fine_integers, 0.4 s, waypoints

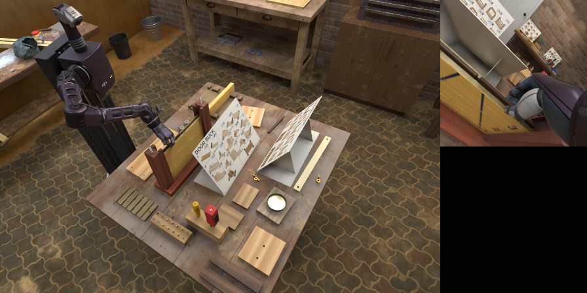R 578 -233 246, 1 -5 -100, 97 -25 3, 6, tips 13 28 104, 20 47 105, 6 47 106, -8 33 49, -17 31 48. Base. Camera 1153 -942 1232, -26 59 -77, 94 32 -8
57823,-23283,24611,24504,18880,-319,597,1270,2846,10423,2044,4681,10531,583,4724,10563,-804,3343,4945,-1660,3057,4766,0,0,0

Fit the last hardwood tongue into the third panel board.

57830,-23286,24457,24522,18988,-322,2316,1264,2283,10419,2027,5962,10503,589,5684,10482,-800,3392,5396,-1681,3157,4783,-11,-14,-2
